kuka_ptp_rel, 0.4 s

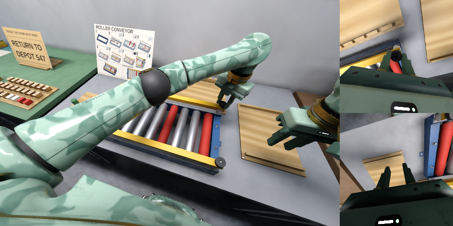R joints 142 55 -126 130 131 -90 92, 400 -243 157, 1 -1 -100, 0 100 -1, 33. L joints 92 -15 -67 48 110 -127 -110, 558 -95 119, 1 0 -100, -56 -83 0, 28. Torso joints 249. Base. Head 17 52. Camera 177 22 468, 59 18 -79, 30 -95 0

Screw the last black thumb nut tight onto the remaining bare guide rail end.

R: PTP_REL {A1 -0.06, A2 -0.10, A3 0.02, A4 -0.10, A5 0.02, A6 0.02, A7 -0.02}
L: PTP_REL {A1 -0.32, A2 -0.16, A3 0.73, A4 -0.17, A5 -0.55, A6 -0.44, A7 -1.49}
L: GRIP(43.4)
